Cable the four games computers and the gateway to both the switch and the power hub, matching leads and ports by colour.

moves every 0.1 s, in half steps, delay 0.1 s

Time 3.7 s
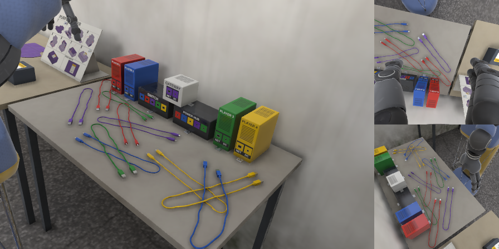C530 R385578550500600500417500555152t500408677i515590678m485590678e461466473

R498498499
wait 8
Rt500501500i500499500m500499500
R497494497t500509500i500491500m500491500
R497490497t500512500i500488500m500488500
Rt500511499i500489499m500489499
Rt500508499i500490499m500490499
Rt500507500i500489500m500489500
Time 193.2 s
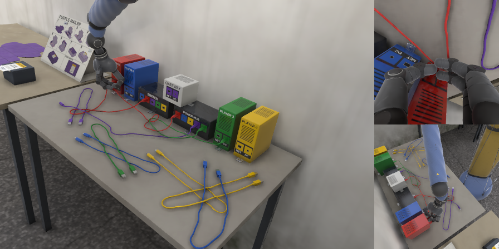C530 R424655601521594528404515523000t500489658i515505659m485510660e456523495

R498498499t500490501i500514500m500509499
R497496497t500487502i500517501m500512500
R495496496t500490501i500516502m500513501
R491496495i500510501m500512502
R492496493i500506501m500510502
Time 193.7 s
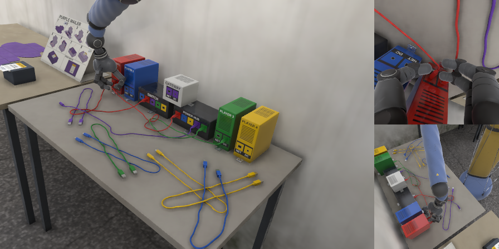C530 R424655601522594527405515526019t500478659i515521660m485518658e457523495

R492498493i500504501m500508503
hold
Ri500501500
hold
Ri500499500m500504502
Ri500498500
Ri500497500
Rm500503502
hold
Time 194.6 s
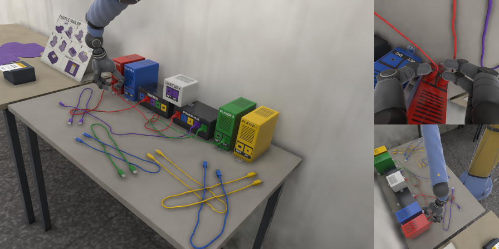C530 R423655600523594527405516526023t500477659i515522660m485523660e456523496

Rm500503503
Rm500502502
R495494496m500502502
R494488494
R487478488497498501500
R483466480494500505500
R480456469491502508500m500499499
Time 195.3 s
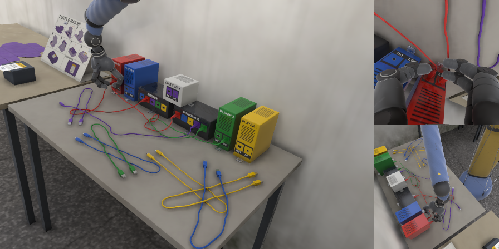C530 R421652599522594526404515525024t500477659i515522660m485524662e457522495

R480454456488506511500m500498498
R489460436488514513500e527482481
R502468419489524515500m500498499e542484465
R522476404493534515500
R535484396498542512500
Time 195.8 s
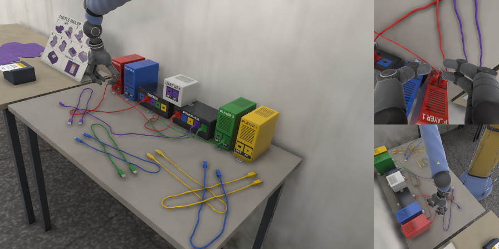C530 R419643584514598517407507536023t500477659i515522660m485522660e465517490

R543492390501546511500
R545494388501548511500
R546496387499548510500e563490419
R545496388499548510500e559486418
R545498388499548510500e556486415
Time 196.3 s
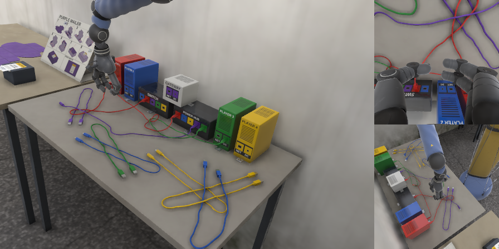C530 R430641556511599513429498571022t500477659i515522660m485522660e482515469

R545498388500546508500e552484414
R544498388498546508500
R543496390498548508500
R545496388498548508500
R545496390500546508500
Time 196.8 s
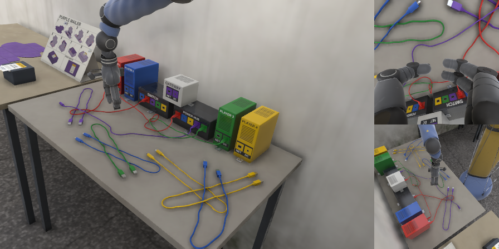C530 R442642527508599509465495594022t500477659i515522660m485522660e496511446

R545498390498546508500
R545498388498548508500
R543496390498548508500
R543496390498546506500
R543498390496546505500
